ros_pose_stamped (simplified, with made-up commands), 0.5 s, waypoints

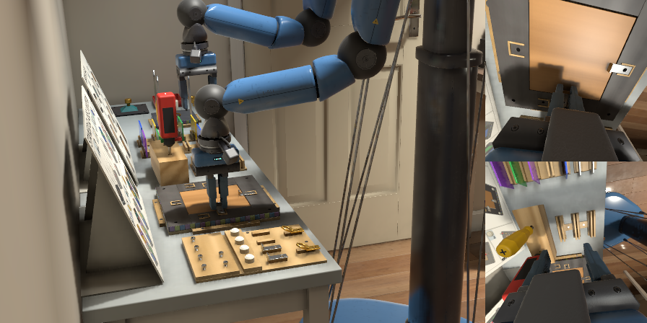R 474 -139 186, -1 0 -100, -99 -16 0, 64. L 457 176 35, 0 0 -100, -99 -12 0, 13. Base. Camera 525 1508 585, -9 -94 -33, -99 11 -5
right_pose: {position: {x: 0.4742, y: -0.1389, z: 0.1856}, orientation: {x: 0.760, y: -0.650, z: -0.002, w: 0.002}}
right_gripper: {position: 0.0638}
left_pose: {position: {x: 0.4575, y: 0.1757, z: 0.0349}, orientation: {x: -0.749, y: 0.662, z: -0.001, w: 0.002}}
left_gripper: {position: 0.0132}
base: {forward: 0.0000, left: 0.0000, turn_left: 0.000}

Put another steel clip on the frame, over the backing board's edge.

right_pose: {position: {x: 0.4745, y: -0.1386, z: 0.1854}, orientation: {x: 0.760, y: -0.650, z: -0.002, w: 0.002}}
left_pose: {position: {x: 0.4564, y: 0.1754, z: 0.0416}, orientation: {x: -0.749, y: 0.662, z: -0.001, w: 0.000}}
left_gripper: {position: 0.0002}
base: {forward: -0.0002, left: 0.0002, turn_left: 0.000}
